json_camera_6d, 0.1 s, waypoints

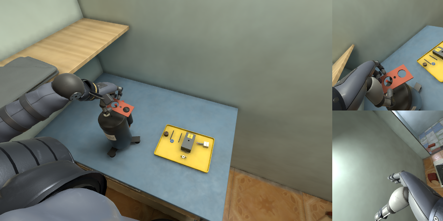R 488 -77 19, 20 -71 67, 96 29 2, 96, tips 15 -12 123, 21 106 124, 4 106 125, -13 107 122, -28 104 102. L -204 -21 635, 0 59 81, -39 75 -54, 29, tips 16 -18 108, 16 -78 108, 6 -45 63, -10 -43 57, -22 -42 51. Base. Head 31 50. Camera 1598, 0 -65 -76
{"right": {"position": [0.488, -0.077, 0.019], "rotation": [0.212, -0.640, -0.738, 0.956, 0.291, 0.022], "gripper": 0.096, "thumb": [0.015, -0.012, 0.123], "index": [0.021, 0.106, 0.124], "middle": [0.004, 0.106, 0.125], "ring": [-0.013, 0.107, 0.122], "little": [-0.028, 0.104, 0.102]}, "left": {"position": [-0.204, -0.021, 0.635], "rotation": [0.922, 0.312, -0.227, -0.386, 0.745, -0.544], "gripper": 0.029, "thumb": [0.016, -0.018, 0.108], "index": [0.016, -0.078, 0.108], "middle": [0.006, -0.045, 0.063], "ring": [-0.010, -0.043, 0.057], "little": [-0.022, -0.042, 0.051]}, "base": [0.000, 0.000, 0.000], "head": [0.539, 0.869]}

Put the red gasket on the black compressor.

{"right": {"position": [0.487, -0.077, 0.020], "rotation": [0.212, -0.641, -0.738, 0.956, 0.292, 0.021], "gripper": 0.096, "thumb": [0.015, -0.012, 0.123], "index": [0.021, 0.106, 0.124], "middle": [0.004, 0.106, 0.125], "ring": [-0.013, 0.107, 0.122], "little": [-0.028, 0.104, 0.102]}, "left": {"position": [-0.233, -0.028, 0.637], "rotation": [0.910, 0.326, -0.257, -0.415, 0.710, -0.568], "gripper": 0.014, "thumb": [0.017, -0.036, 0.101], "index": [0.019, -0.059, 0.101], "middle": [0.006, -0.045, 0.064], "ring": [-0.010, -0.043, 0.057], "little": [-0.022, -0.042, 0.052]}, "base": [0.000, 0.000, 0.001], "head": [0.537, 0.869]}
